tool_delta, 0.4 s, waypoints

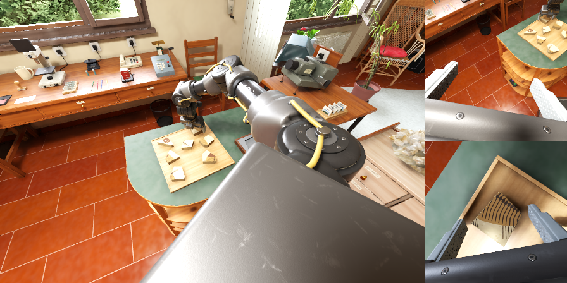R -97 658 669, 10 94 33, 96 0 -28, 93. L -543 209 46, 6 59 80, 91 30 -29, 110. Base. Head -52 49. Camera 692, 0 75 66, 100 0 0

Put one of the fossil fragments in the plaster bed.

R500500500500500500470 L500500500 B500500500 E501500
